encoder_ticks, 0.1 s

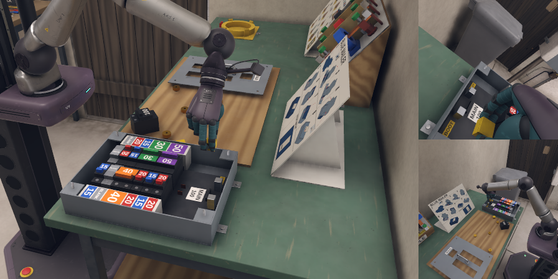R joints 7 45 4 67 -42 71 102, 646 -162 129, 0 0 -100, -1 -100 0, 19, tips 15 28 124, 23 62 126, 6 63 125, -10 42 56, -22 42 51. Torso joints 670. Base. Camera 844 -919 672, -21 80 -56, 96 26 1
2130,2565,2093,2812,1565,2854,3209,19,15,28,124,23,62,126,6,63,125,-10,42,56,-22,42,51,670,0,0,2048

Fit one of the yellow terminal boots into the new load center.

2155,2635,2084,2706,1572,2863,3175,4,18,55,114,21,47,120,5,50,119,-10,42,56,-22,42,51,670,0,0,2048
